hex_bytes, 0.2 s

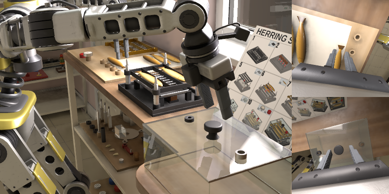R 134 336 783, 27 95 14, 44 0 -90, 55. L -111 471 1660, 5 99 -10, -89 0 -45, 26. Base. Camera 539, -1 37 93, 100 3 0

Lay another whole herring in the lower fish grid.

8008008008008008008087E5811813800800800C25800800800
